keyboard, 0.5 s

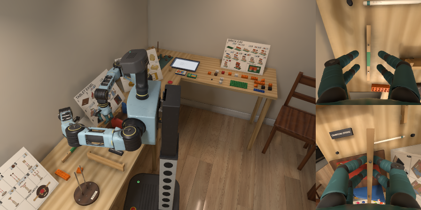R -327 1041 1095, 1 100 0, -84 1 54, 5, tips 19 -8 129, 19 14 130, -19 13 130, -19 -8 131. L -537 1124 1011, 0 100 0, 92 0 -39, 42, tips 18 29 131, 19 -29 131, -19 -29 131, -19 29 131. Base. Camera 1212, 1 64 77, 100 -1 0

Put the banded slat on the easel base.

R> x5 L> f47 s1 x13 thumb 0 -8 0 index 0 7 0 middle 0 7 0 ring 0 -7 0
